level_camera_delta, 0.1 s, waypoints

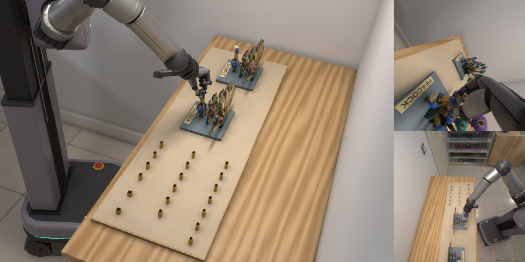R 69 894 1175, 31 94 -13, 43 -2 90, 8, tips 13 24 104, 13 52 106, 5 38 53, -8 34 50. Base. Camera 1015, 4 67 74, 100 -6 0

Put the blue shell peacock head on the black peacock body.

R497485500500500500514t500490500i500511500m500499503r500499503 B501500500
